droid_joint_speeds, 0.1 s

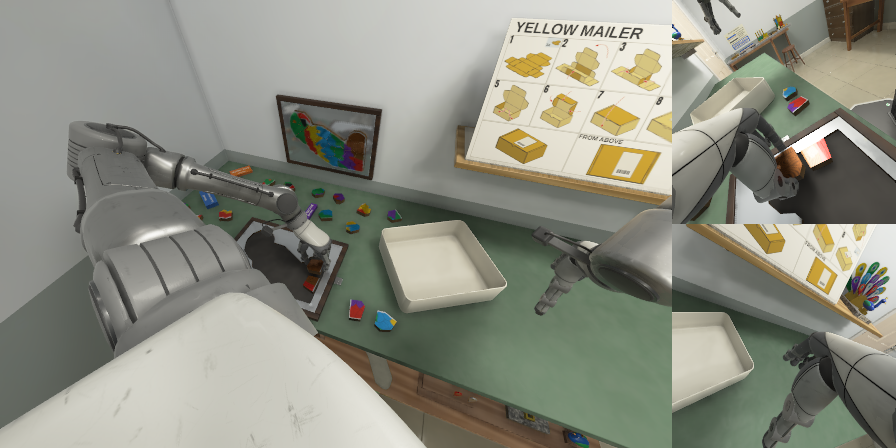R joints 79 41 -64 113 -127 93 -97, 562 -24 273, 0 0 -100, 100 0 0, 104, tips 9 -10 133, 25 112 135, 7 113 135, -11 113 131. L joints -22 87 -14 125 103 -37 -50, 326 424 52, -10 -6 -99, -48 88 0, 26, tips 14 -21 134, 16 -79 136, 7 -48 70, -11 -46 62. Torso joints 791. Base. Head 50 47. Camera 106 63 689, 44 52 -73, 77 -64 0

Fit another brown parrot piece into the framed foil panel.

[0.00, 0.00, 0.00, 0.00, 0.00, 0.00, 0.00, 0.00, 0.000, 0.000, 0.000, 0.000, 0.000, 0.000, 0.000, 0.000, 0.000, 0.000, 0.000, 0.000, 0.06, -0.09, -0.09, -0.04, -0.09, -0.02, 0.01, 0.90, 0.000, 0.000, 0.000, 0.000, 0.000, 0.000, 0.000, 0.000, 0.000, 0.000, 0.000, 0.000, 0.000, 0.000, 0.000, 0.00, 0.00, 0.00]
